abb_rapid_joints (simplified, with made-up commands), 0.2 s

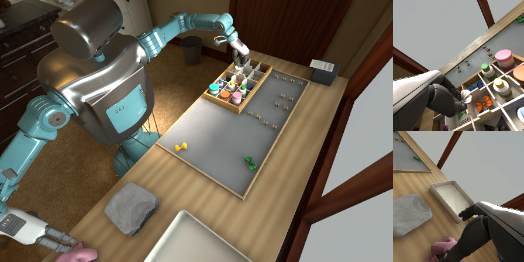R joints 12 65 47 122 81 -102 6, 417 -458 212, 1 0 -100, 99 17 1, 96, tips 15 -12 123, 21 106 124, 4 106 125. L joints 129 108 -103 113 77 -65 17, 440 543 134, 0 -1 -100, -98 -19 0, 0, tips 15 -37 124, 16 -57 125, 7 -45 63. Torso joints 154. Base. Camera 803 -276 763, -39 44 -81, 81 59 -7
T_ROB_R: MoveAbsJ [12.2,64.6,47.5,121.8,81.5,-101.6,5.7], v10, fine, tool0;
T_ROB_R: g_MoveTo 96.0;
T_ROB_R: Set_thumb [15.0,-12.0,123.1];
T_ROB_R: Set_index [21.2,105.6,124.2];
T_ROB_R: Set_middle [4.1,106.3,125.3];
T_ROB_L: MoveAbsJ [129.3,108.4,-103.2,112.9,76.7,-65.2,17.4], v10, fine, tool0;
T_ROB_L: g_MoveTo 0.0;
T_ROB_L: Set_thumb [15.2,-37.4,124.2];
T_ROB_L: Set_index [16.2,-56.8,125.3];
T_ROB_L: Set_middle [6.6,-44.7,63.3];
Set_torso [154.4];
Set_base [0.0,0.0,0.0];

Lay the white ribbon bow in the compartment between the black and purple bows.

T_ROB_R: MoveAbsJ [12.3,64.7,47.6,121.8,81.6,-101.7,5.8], v10, fine, tool0;
T_ROB_L: MoveAbsJ [129.4,113.6,-102.6,105.4,86.1,-63.9,-4.3], v300, fine, tool0;
T_ROB_L: Set_thumb [16.1,-48.2,120.5];
T_ROB_L: Set_index [17.9,-46.2,121.6];
T_ROB_L: Set_middle [6.6,-44.1,63.5];
Set_torso [153.3];
Set_base [-0.1,0.1,0.0];
